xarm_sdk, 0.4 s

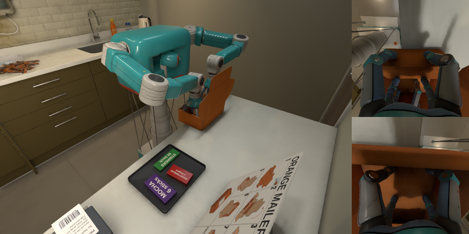R 334 -40 815, 1 0 -100, -76 65 0, 86, tips 0 -50 123, 48 0 123, 0 49 123, -50 0 123. L 346 98 864, 1 -8 -100, 69 73 -5, 75, tips 0 44 123, 44 0 123, 0 -44 123, -44 0 123. Base. Camera 795 -690 1377, -55 60 -58, 75 66 -3
right.set_servo_cartesian([333.9, -39.7, 815.2, -179.9, 0.4, -130.5])
right.set_gripper_position(579)
right.move_thumb(0.0, -49.8, 123.2)
right.move_index(48.1, 0.0, 123.1)
right.move_middle(0.0, 49.5, 123.5)
right.move_ring(-49.6, 0.0, 123.1)
left.set_servo_cartesian([345.8, 97.6, 864.1, -177.1, 3.9, 136.8])
left.set_gripper_position(503)
left.move_thumb(0.0, 43.8, 123.3)
left.move_index(43.7, 0.0, 123.0)
left.move_middle(0.0, -44.2, 123.3)
left.move_ring(-44.0, 0.0, 123.3)
base.move(0.0, 0.0, 0.0)

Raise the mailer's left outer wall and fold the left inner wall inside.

right.set_servo_cartesian([333.5, -40.9, 807.6, -179.4, 0.3, -130.4])
right.set_gripper_position(576)
right.move_thumb(0.0, -49.6, 123.2)
right.move_index(41.7, 0.0, 123.0)
right.move_middle(0.0, 48.8, 123.6)
right.move_ring(-46.3, 0.0, 123.9)
left.set_servo_cartesian([346.0, 97.2, 850.1, -180.9, -0.1, 136.7])
left.set_gripper_position(501)
left.move_thumb(0.0, 44.0, 123.3)
left.move_index(44.2, 0.0, 123.0)
left.move_middle(0.0, -44.2, 123.1)
left.move_ring(-43.8, 0.0, 123.0)
